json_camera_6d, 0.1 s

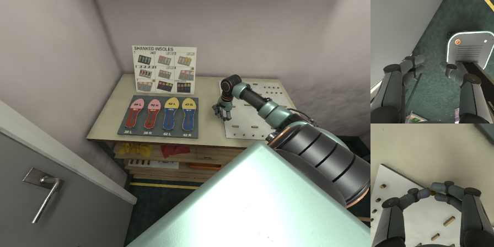R 210 -36 825, 0 62 78, -54 -66 52, 3, tips 0 -11 130, 12 6 130, -12 11 131. L -327 549 508, -9 69 72, 86 -31 40, 30, tips 0 24 145, 12 -23 147, -12 -23 147. Base. Head -36 52. Camera 1512, 0 -61 -79
{"right": {"position": [0.210, -0.036, 0.825], "rotation": [-0.839, 0.427, -0.338, -0.544, -0.659, 0.519], "gripper": 0.003, "thumb": [0.000, -0.011, 0.130], "index": [0.012, 0.006, 0.130], "middle": [-0.012, 0.011, 0.131]}, "left": {"position": [-0.327, 0.549, 0.508], "rotation": [-0.501, -0.657, 0.563, 0.861, -0.314, 0.400], "gripper": 0.030, "thumb": [0.000, 0.024, 0.145], "index": [0.012, -0.023, 0.147], "middle": [-0.012, -0.023, 0.147]}, "base": [0.000, 0.000, 0.000], "head": [-0.629, 0.908]}

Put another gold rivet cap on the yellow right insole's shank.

{"right": {"position": [0.211, -0.035, 0.825], "rotation": [-0.839, 0.426, -0.339, -0.544, -0.659, 0.519], "gripper": 0.000, "thumb": [0.000, -0.009, 0.128], "index": [0.012, 0.007, 0.130], "middle": [-0.012, 0.008, 0.130]}, "left": {"position": [-0.326, 0.549, 0.508], "rotation": [-0.501, -0.658, 0.562, 0.861, -0.312, 0.402], "gripper": 0.030, "thumb": [0.000, 0.024, 0.145], "index": [0.012, -0.023, 0.146], "middle": [-0.012, -0.023, 0.146]}, "base": [0.000, 0.000, 0.000], "head": [-0.629, 0.908]}
